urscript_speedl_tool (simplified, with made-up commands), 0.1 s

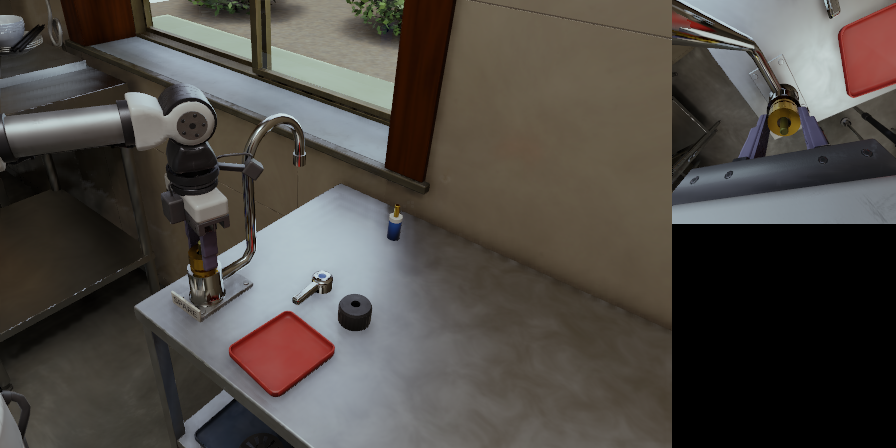R -179 491 612, -1 100 0, 60 0 -80, 41. Base. Camera 584, 3 57 82, 100 -5 0

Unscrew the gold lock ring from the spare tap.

speedl(in_tool([0.000, 0.000, 0.000, 0.00, 0.00, 0.00]), a=5)
rq_move(135)
set_base([0.000, 0.000, 0.00])
